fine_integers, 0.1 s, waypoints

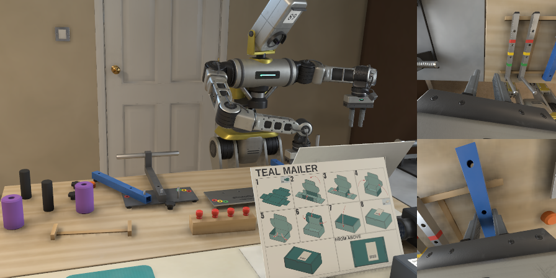R 414 0 31, 0 0 -100, -3 -100 0, 26. L 338 308 216, 0 1 -100, -26 -97 -1, 30. Base. Camera 1816 -946 670, -89 36 -28, 36 93 4
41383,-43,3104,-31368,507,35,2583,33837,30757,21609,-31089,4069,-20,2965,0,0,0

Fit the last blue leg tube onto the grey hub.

41383,-43,4104,-31407,393,-64,0,33932,30729,21612,-31086,3853,50,2965,-2,-1,1
